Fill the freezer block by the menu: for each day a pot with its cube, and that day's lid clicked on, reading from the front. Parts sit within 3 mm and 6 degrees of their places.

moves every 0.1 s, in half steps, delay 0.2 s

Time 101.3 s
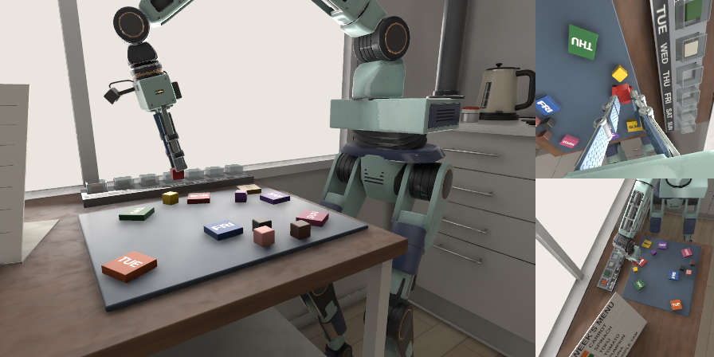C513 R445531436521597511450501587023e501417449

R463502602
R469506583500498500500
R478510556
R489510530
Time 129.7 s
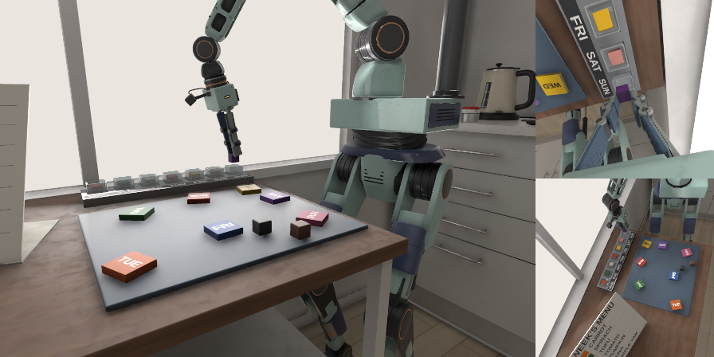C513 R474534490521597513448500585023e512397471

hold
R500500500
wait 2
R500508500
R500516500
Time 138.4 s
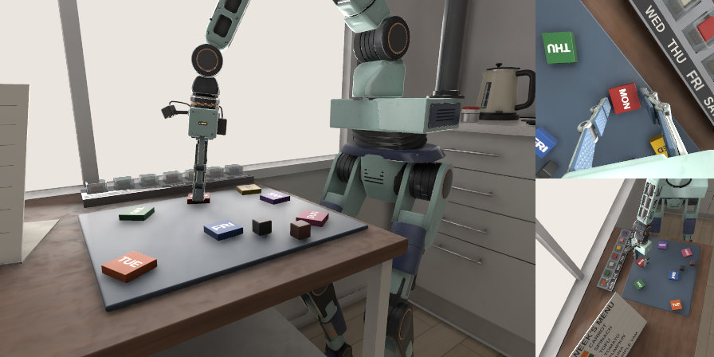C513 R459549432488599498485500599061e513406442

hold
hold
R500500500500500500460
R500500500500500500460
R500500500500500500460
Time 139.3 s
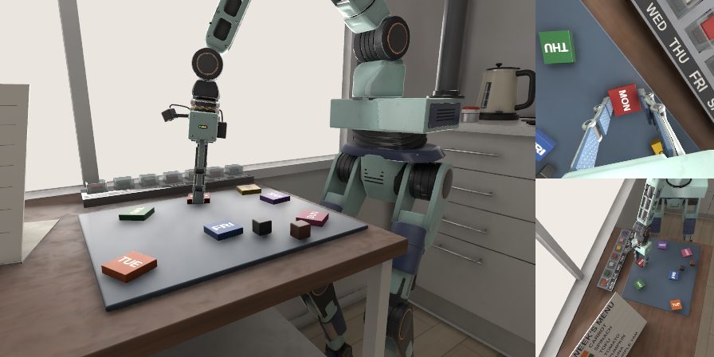C513 R459550432488599498485500599050e512406442

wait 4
R500486500
R497472501
R488458503500498500500
R472450505500496500500
R444452509501490498500
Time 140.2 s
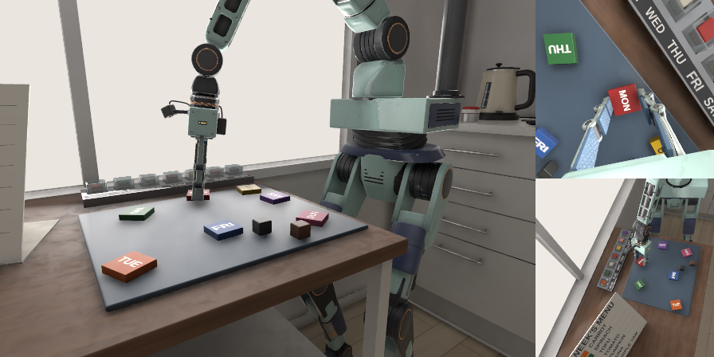C513 R458546432488599498485500599050e515403443

R419460511500486500500
R401478514500482500500
R386492517500480500500
R379500518500480500500e439566522
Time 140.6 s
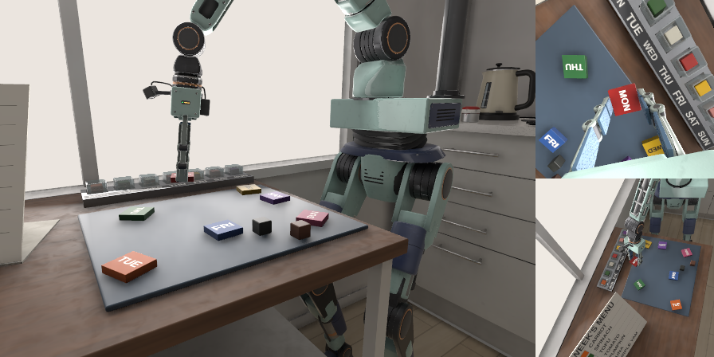C513 R444536434488599497476500597050e511405448

R381502519499478502500e442572523
R381500519498478504500e443580528
R382502517497480503500e442596530
R394504514497482503500
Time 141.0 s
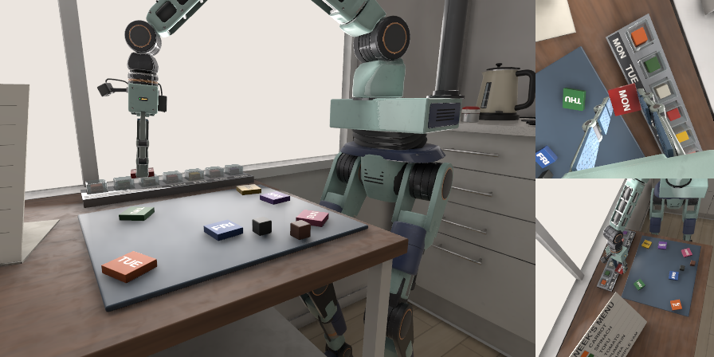C513 R419535438490599496461500592050e497422453

R412508513498486504500
R438508508500490504500
R464510502
R485506500499498502500
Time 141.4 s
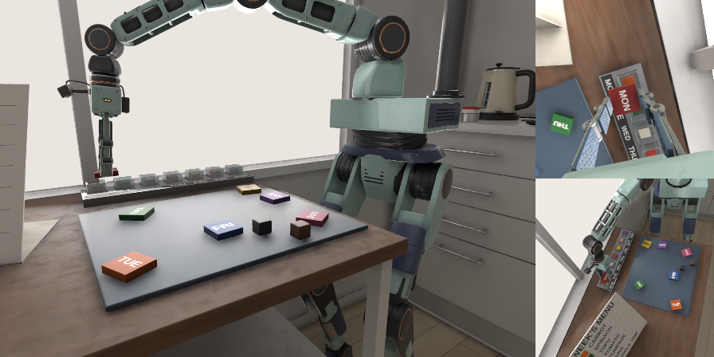C513 R398536442491599494449500586050e487445458

R496504500
R498502499
hold
hold
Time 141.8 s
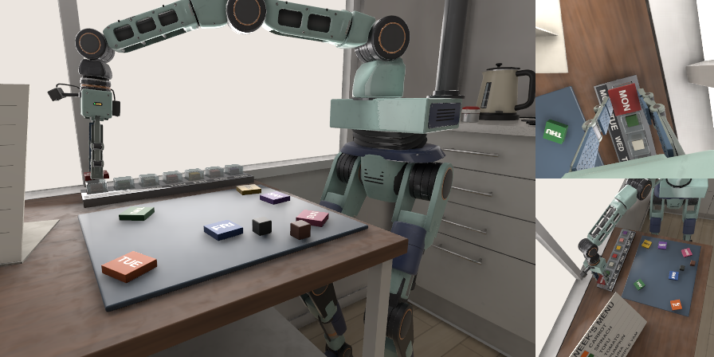C513 R395538442490599494448500585050e486449459

hold
R503504497502500510500
R507508494504498517500
R506506496503498512500
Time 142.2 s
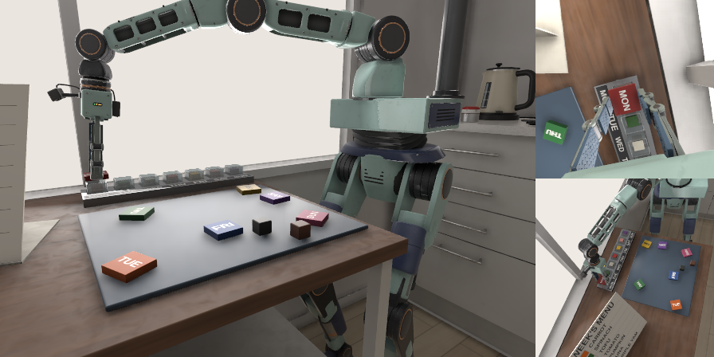C513 R395538442488599494448498585050e487445458

R502506501
R495506502
R493502501
R491502501497500492500
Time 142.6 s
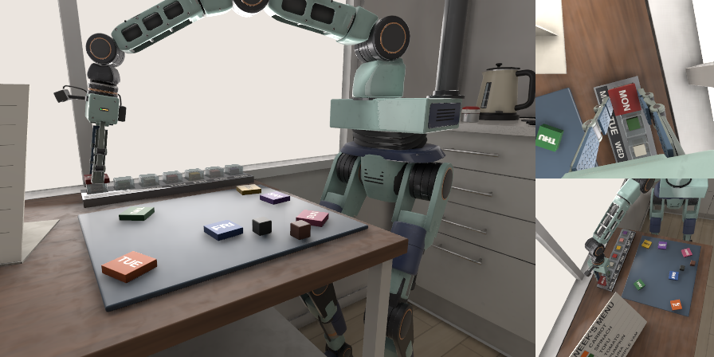C513 R395540441482598496447494585050e489440456

R495508502495500485500
R499514502498500488500
R504514502
R503508499500500500500
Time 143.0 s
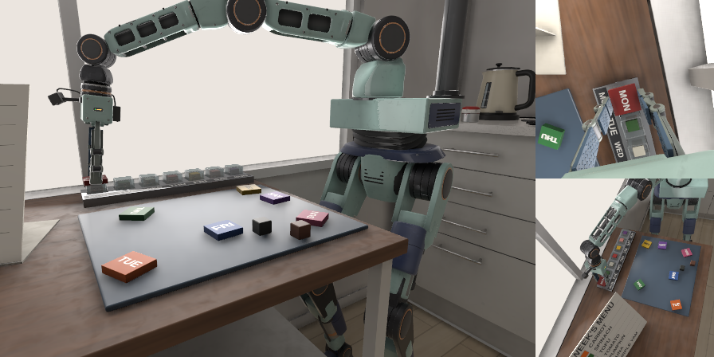C513 R394541442490599494447500585050e486452459

hold
hold
R500510500
R500518500
R502524501
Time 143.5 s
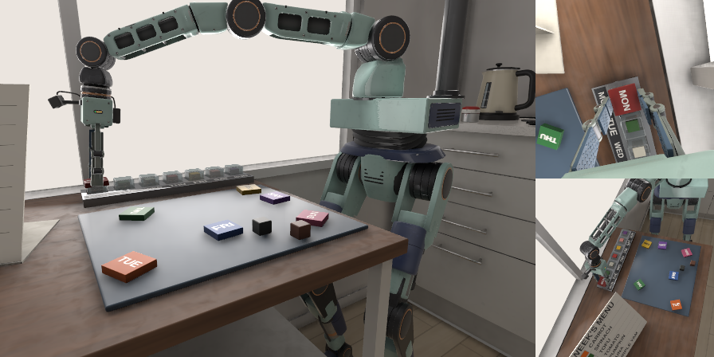C513 R394542442490599494447500585050e486452459

R502528501
hold
hold
R502512501
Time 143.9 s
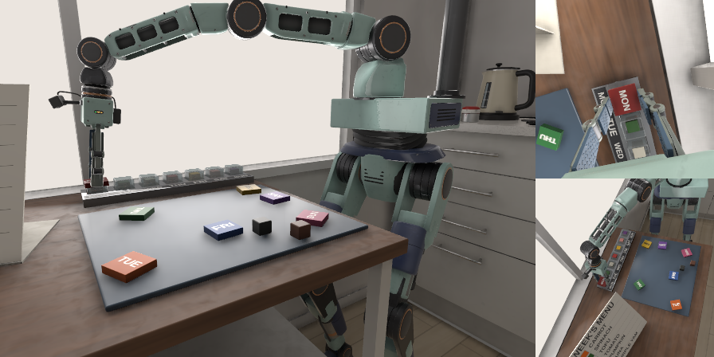C513 R394542442489599494447500585050e486453459

R501500503
R501498503
R499498502500500500511
hold
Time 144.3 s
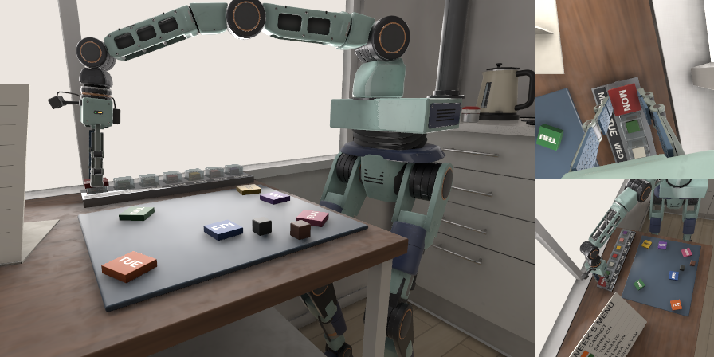C513 R394542442490599494447500585050e486452459

hold
R501500498
hold
hold
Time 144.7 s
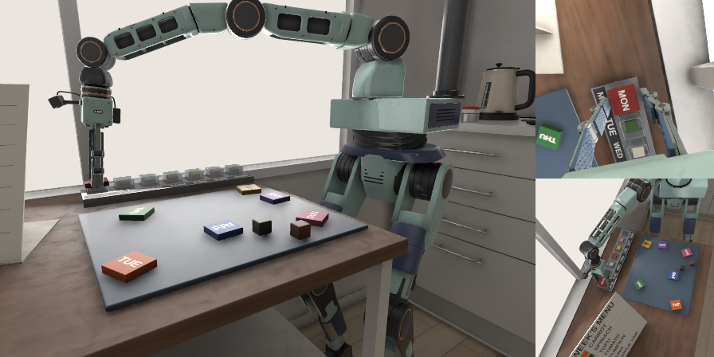C513 R394542442490599494447500585061e486452459

hold
R500492500
R501482498
R507474488500504500500
R517476475500510500500
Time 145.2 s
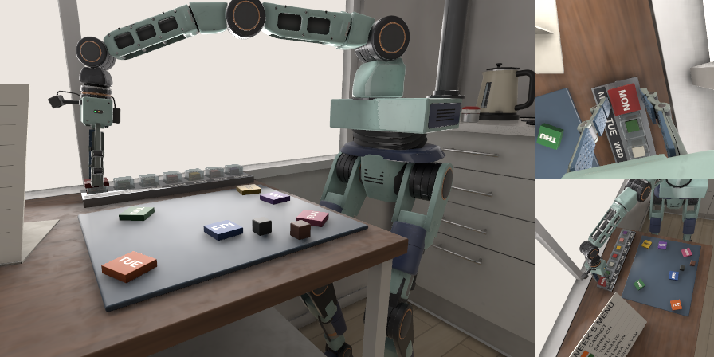C513 R394541442490599494447500585061e486450459

R532484450500518500500
R546494428501524498500
R557498407501530498500
R563500398500534500500
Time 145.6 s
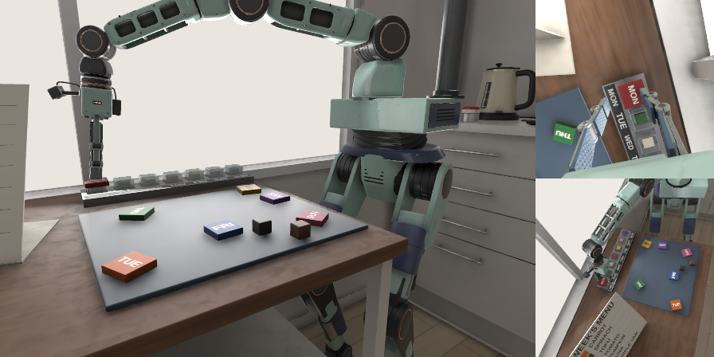C513 R400536434489599494456500590061e490440451

R569500393502536501500
R568500396503536499500
R566500395501536498500
R568500392500538500500
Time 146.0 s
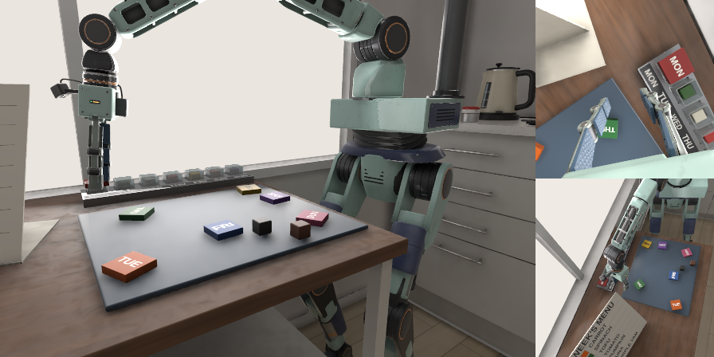C513 R414536411488599498481500598061e500432435

R567500392500538500500
R567500392500536500500
R564502395500536500500
R566504391500538500500
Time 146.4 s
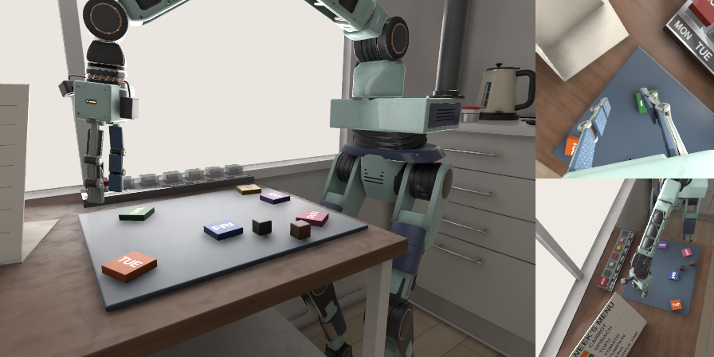C513 R428536387488599501509500600061e510432420

R563512396500536500500
R563518396500534500500
R555520410500530500500
R542520431500524500500
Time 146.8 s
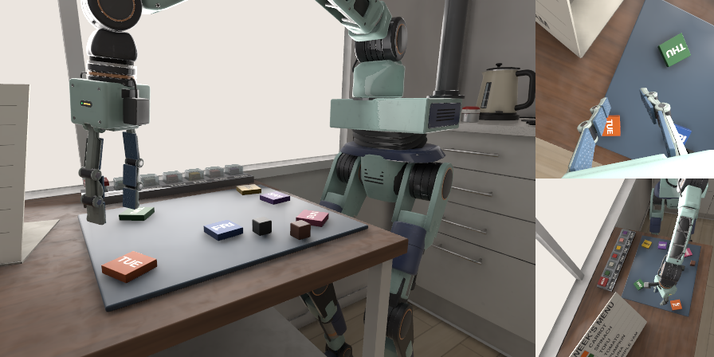C513 R442538364488599505536500593061e518442408

R528514455498516499500
R515508476498508499500
R506502492
R501502498
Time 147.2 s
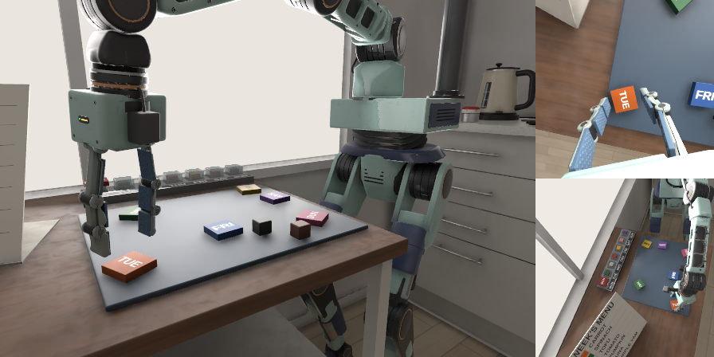C513 R451541351489599507551499586061e520452404

hold
hold
R500510500
R500518500500502500500
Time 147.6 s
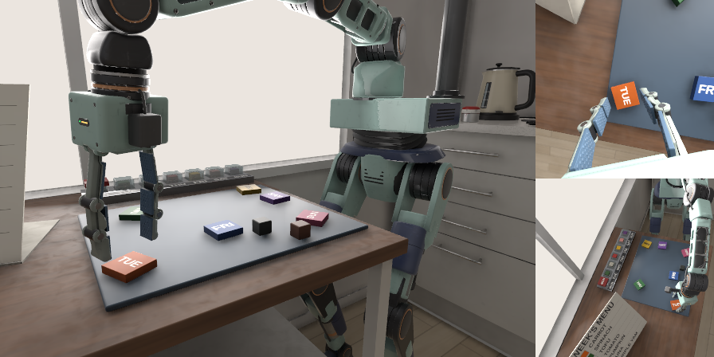C513 R451542350490599507551500586061e520452404

R500526500
R500528500
R500526500
R500518500
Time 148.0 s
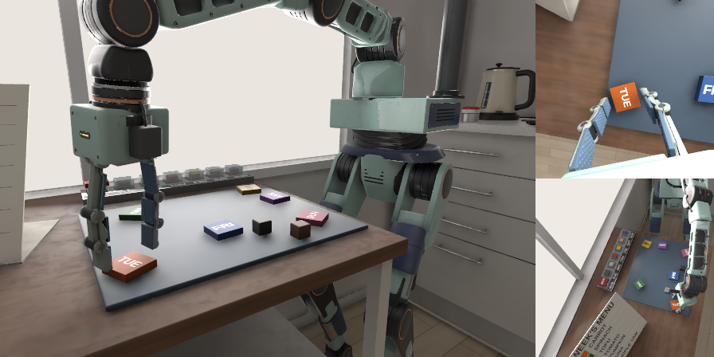C513 R451547350490599507552500585061e519455404

R500508500
hold
hold
hold
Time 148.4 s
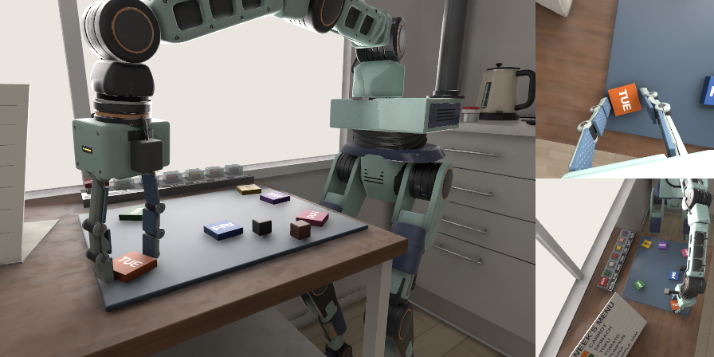C513 R451549350490599507552500586061e519457404

R500500500500500500460
R500500500500500500460
R500500500500500500460
R500500500500500500460
R500500500500500500490
R500500500500500500490
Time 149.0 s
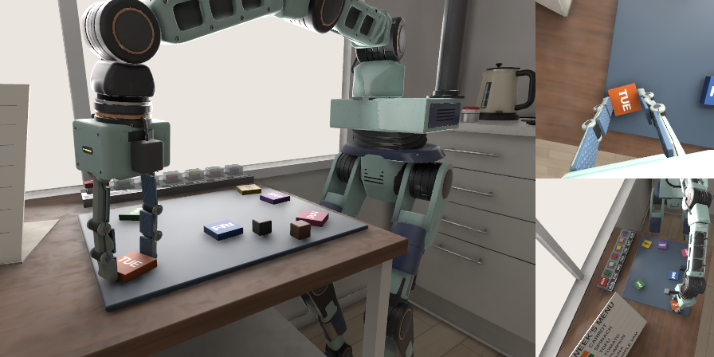C513 R451549350490599507552500586050e519457404

R500500500500500500490
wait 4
R500488500
R499472502500498500500
R495456511500496500500
